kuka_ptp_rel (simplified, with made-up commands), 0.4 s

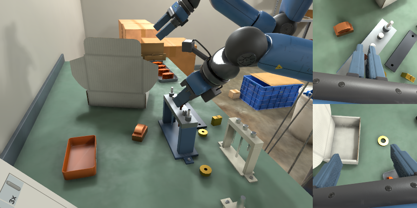R joints 11 6 112 4 -72 161, 608 -298 267, 72 -6 -69, 8 -98 17, 94. L joints -9 4 95 25 -69 138, 556 54 140, 43 -46 -78, -74 -68 0, 10. Torso joints 845. Base. Camera 646 540 399, -4 -87 -49, -100 3 3

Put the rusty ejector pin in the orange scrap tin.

L: PTP_REL {A1 0.03, A2 1.07, A3 9.16, A4 -1.22, A5 -8.93, A6 3.59}
L: GRIP(0.0)
